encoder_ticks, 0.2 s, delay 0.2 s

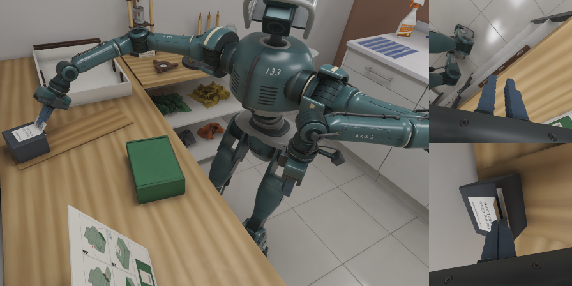R joints 86 70 -99 63 98 -38 -94, 595 -583 929, 64 -5 -77, -76 7 -64, 0. L joints 133 71 -122 128 106 -88 -22, 339 284 1030, 0 -1 -100, 97 26 0, 14. Torso joints 389. Base. Camera 902 449 1614, -62 -46 -64, -64 76 7
3022,2844,921,2761,3166,1618,974,0,3565,2851,655,3504,3257,1043,1803,14,389,0,0,2048

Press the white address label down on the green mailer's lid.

3053,2822,940,2727,3163,1568,963,0,3449,2679,682,3336,3283,1182,1760,14,390,0,0,2048
